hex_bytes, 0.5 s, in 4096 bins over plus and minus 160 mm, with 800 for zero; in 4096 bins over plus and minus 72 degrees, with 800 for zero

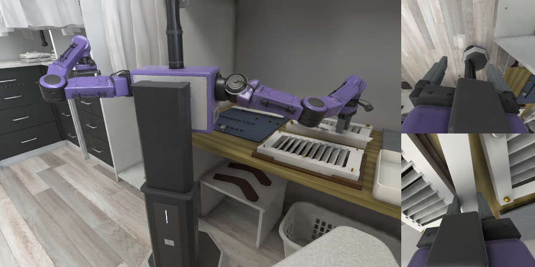R 667 423 980, 0 100 1, 82 0 57, 40. L -590 238 1179, 0 100 0, 82 0 57, 94. Base. Camera 528, -1 40 92, 100 2 0

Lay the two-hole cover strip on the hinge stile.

81E58F8CC7FD80E6A3ACE800800800800800800000800800800
